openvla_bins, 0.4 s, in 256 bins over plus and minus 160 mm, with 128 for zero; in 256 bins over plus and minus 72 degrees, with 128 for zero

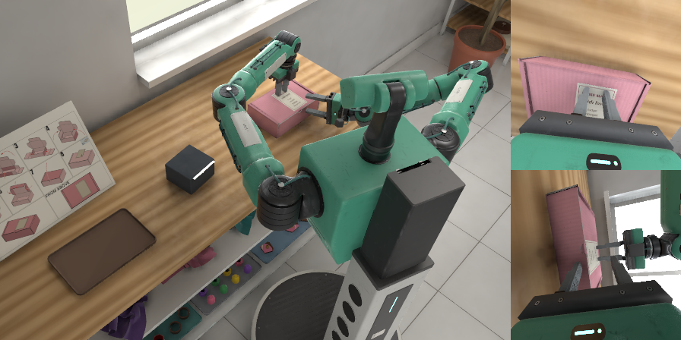R 195 -240 1866, -90 -25 35, -8 -72 -69, 56. L 97 -295 1916, -6 66 75, 69 -51 51, 26. Base. Camera 1293, 5 -67 -74

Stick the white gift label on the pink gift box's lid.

128 128 128 128 128 128 130 156 150 111 128 128 128 60 128 128 128
